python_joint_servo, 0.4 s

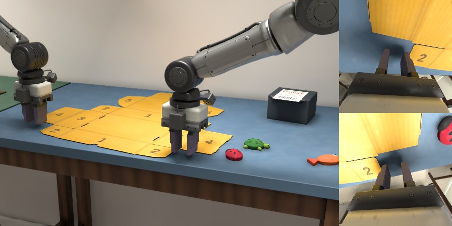R joints 34 56 -102 121 27 -64 92, 210 -253 28, 0 0 -100, -13 -99 0, 30. L joints 59 42 -125 114 38 -57 89, 272 207 28, 0 0 -100, -13 -99 0, 30. Torso joints 508. Base. Camera -712 -551 413, 90 33 -30, 34 -94 0
right.servo_j([0.600, 0.984, -1.774, 2.107, 0.479, -1.114, 1.603])
right.gripper.move(0.030)
left.servo_j([1.031, 0.736, -2.176, 1.996, 0.660, -0.992, 1.550])
left.gripper.move(0.030)
torso.move(0.508)
base.move(0.000, 0.000, 0.000)

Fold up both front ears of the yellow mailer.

right.servo_j([0.576, 0.959, -1.772, 2.048, 0.465, -1.080, 1.599])
left.servo_j([0.994, 0.717, -2.170, 1.938, 0.644, -0.964, 1.544])
